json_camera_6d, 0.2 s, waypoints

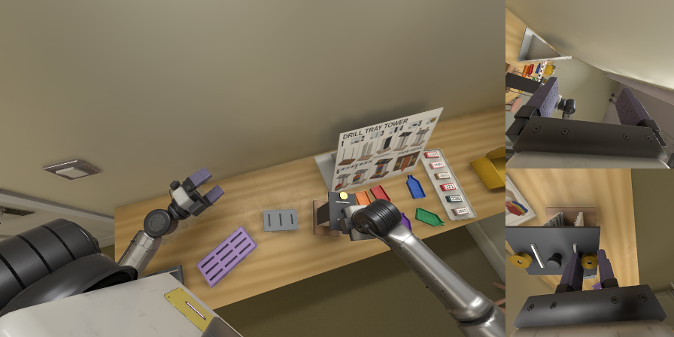R 314 191 649, 0 39 92, 9 92 -39, 26. L -120 43 579, 76 -62 21, -21 -54 -82, 94. Base. Camera 868, 0 -39 -92
{"right": {"position": [0.314, 0.191, 0.649], "rotation": [0.996, -0.082, 0.032, 0.088, 0.918, -0.388], "gripper": 0.026}, "left": {"position": [-0.120, 0.043, 0.579], "rotation": [-0.619, -0.575, 0.535, -0.206, -0.538, -0.817], "gripper": 0.094}, "base": [0.000, 0.000, 0.000]}

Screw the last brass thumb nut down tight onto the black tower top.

{"right": {"position": [0.314, 0.191, 0.650], "rotation": [0.917, 0.366, -0.156, -0.398, 0.845, -0.357], "gripper": 0.024}, "left": {"position": [-0.120, 0.043, 0.579], "rotation": [-0.619, -0.575, 0.535, -0.207, -0.538, -0.817], "gripper": 0.094}, "base": [0.000, 0.000, 0.000]}
